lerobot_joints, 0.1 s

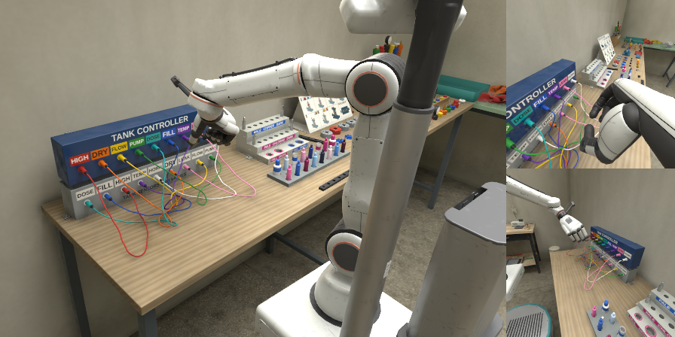R joints -17 -2 113 -68 62 113, 646 28 246, 50 12 -86, 24 -97 1, 6, tips 24 47 154, 25 86 156, 9 61 105, -14 57 94, -30 56 85. Torso joints 474. Base. Camera -294 652 746, 66 -60 -46, -65 -76 6
{"j1.pos": -16.8, "j2.pos": -1.9, "j3.pos": 112.9, "j4.pos": -68.4, "j5.pos": 62.3, "j6.pos": 113.1, "grip.pos": 4, "thumb_x.pos": 24.5, "thumb_y.pos": 47.0, "thumb_z.pos": 154.3, "index_x.pos": 25.1, "index_y.pos": 86.4, "index_z.pos": 156.2, "middle_x.pos": 9.3, "middle_y.pos": 61.4, "middle_z.pos": 104.9, "ring_x.pos": -13.9, "ring_y.pos": 57.2, "ring_z.pos": 94.0, "little_x.pos": -30.5, "little_y.pos": 55.8, "little_z.pos": 84.6, "t1.pos": 473.6, "forward.pos": 0.0, "left.pos": 0.0, "turn_left.pos": 0.0}

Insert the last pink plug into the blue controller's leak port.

{"j1.pos": -22.3, "j2.pos": -5.8, "j3.pos": 114.6, "j4.pos": -68.0, "j5.pos": 66.5, "j6.pos": 111.7, "grip.pos": 4, "thumb_x.pos": 24.6, "thumb_y.pos": 47.2, "thumb_z.pos": 155.0, "index_x.pos": 25.0, "index_y.pos": 85.6, "index_z.pos": 156.4, "middle_x.pos": 9.2, "middle_y.pos": 61.6, "middle_z.pos": 105.2, "ring_x.pos": -14.0, "ring_y.pos": 57.4, "ring_z.pos": 94.2, "little_x.pos": -29.7, "little_y.pos": 55.9, "little_z.pos": 84.1, "t1.pos": 473.6, "forward.pos": 0.0, "left.pos": 0.0, "turn_left.pos": 0.0}
